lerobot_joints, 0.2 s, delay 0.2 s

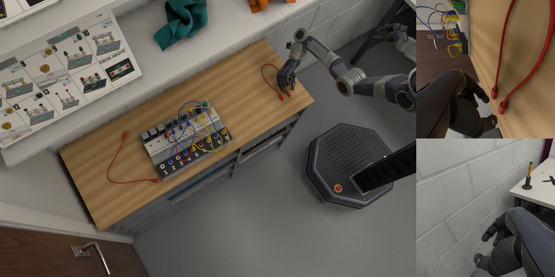R joints -75 2 20 120 -56 -99 113, 403 -61 212, 63 26 -74, 41 -91 3, 12, tips 15 28 124, 15 66 125, 7 44 74, -10 40 66, -21 39 59. L joints -2 43 2 33 -48 -111 62, 437 335 38, -75 11 -66, -14 -99 0, 12, tips 15 -28 125, 15 -66 125, 7 -43 74, -10 -40 66, -22 -39 59. Torso joints 638. Base. Camera 17 1034 1444, 27 -17 -95, -52 -86 1
{"right_j1.pos": -74.5, "right_j2.pos": 2.0, "right_j3.pos": 19.7, "right_j4.pos": 119.5, "right_j5.pos": -55.7, "right_j6.pos": -99.1, "right_j7.pos": 113.5, "right_grip.pos": 12, "right_thumb_x.pos": 14.8, "right_thumb_y.pos": 27.8, "right_thumb_z.pos": 124.5, "right_index_x.pos": 15.5, "right_index_y.pos": 65.7, "right_index_z.pos": 125.2, "right_middle_x.pos": 6.5, "right_middle_y.pos": 43.5, "right_middle_z.pos": 74.0, "right_ring_x.pos": -9.8, "right_ring_y.pos": 40.5, "right_ring_z.pos": 65.8, "right_little_x.pos": -21.0, "right_little_y.pos": 39.4, "right_little_z.pos": 59.3, "left_j1.pos": -1.7, "left_j2.pos": 42.6, "left_j3.pos": 2.2, "left_j4.pos": 32.7, "left_j5.pos": -48.2, "left_j6.pos": -111.4, "left_j7.pos": 62.1, "left_grip.pos": 12, "left_thumb_x.pos": 15.1, "left_thumb_y.pos": -27.7, "left_thumb_z.pos": 124.6, "left_index_x.pos": 15.2, "left_index_y.pos": -65.8, "left_index_z.pos": 125.2, "left_middle_x.pos": 6.6, "left_middle_y.pos": -43.4, "left_middle_z.pos": 74.4, "left_ring_x.pos": -9.9, "left_ring_y.pos": -40.2, "left_ring_z.pos": 65.7, "left_little_x.pos": -21.6, "left_little_y.pos": -38.9, "left_little_z.pos": 59.4, "t1.pos": 638.0, "forward.pos": 0.0, "left.pos": 0.0, "turn_left.pos": 0.0}

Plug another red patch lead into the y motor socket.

{"right_j1.pos": -74.5, "right_j2.pos": 2.0, "right_j3.pos": 19.7, "right_j4.pos": 119.5, "right_j5.pos": -55.7, "right_j6.pos": -99.2, "right_j7.pos": 113.5, "right_grip.pos": 12, "right_thumb_x.pos": 14.7, "right_thumb_y.pos": 27.4, "right_thumb_z.pos": 124.5, "right_index_x.pos": 15.3, "right_index_y.pos": 66.0, "right_index_z.pos": 125.2, "right_middle_x.pos": 6.4, "right_middle_y.pos": 43.7, "right_middle_z.pos": 73.9, "right_ring_x.pos": -9.9, "right_ring_y.pos": 40.5, "right_ring_z.pos": 66.0, "right_little_x.pos": -21.4, "right_little_y.pos": 39.5, "right_little_z.pos": 58.9, "left_j1.pos": -2.0, "left_j2.pos": 43.8, "left_j3.pos": 2.8, "left_j4.pos": 26.1, "left_j5.pos": -47.2, "left_j6.pos": -107.1, "left_j7.pos": 66.3, "left_grip.pos": 12, "left_thumb_x.pos": 14.5, "left_thumb_y.pos": -27.6, "left_thumb_z.pos": 124.6, "left_index_x.pos": 15.1, "left_index_y.pos": -65.6, "left_index_z.pos": 125.2, "left_middle_x.pos": 6.6, "left_middle_y.pos": -43.4, "left_middle_z.pos": 73.8, "left_ring_x.pos": -10.0, "left_ring_y.pos": -40.2, "left_ring_z.pos": 65.8, "left_little_x.pos": -21.0, "left_little_y.pos": -39.0, "left_little_z.pos": 59.2, "t1.pos": 638.0, "forward.pos": 0.0, "left.pos": -0.2, "turn_left.pos": 0.0}
